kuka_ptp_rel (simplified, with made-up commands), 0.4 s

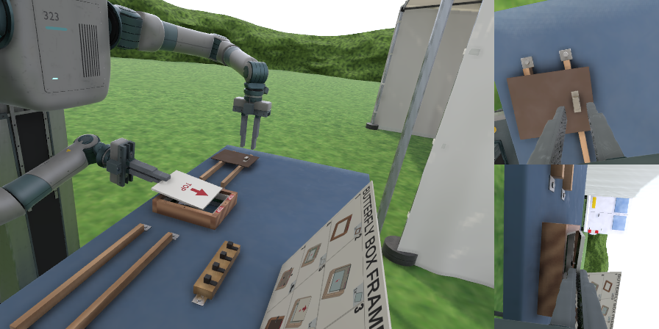R joints -6 8 -82 119 -84 -84 161, 343 54 61, 99 -1 -14, 14 -5 99, 4. L joints 75 74 -89 121 80 -81 -45, 462 422 84, 0 0 -100, 100 -5 0, 31. Torso joints 657. Base. Camera 769 -613 434, -26 89 -37, 94 32 10

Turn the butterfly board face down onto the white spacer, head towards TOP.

R: PTP_REL {A1 0.07, A2 0.21, A3 0.00, A4 -0.46, A5 0.12, A6 0.13, A7 -2.14}
R: GRIP(0.0)
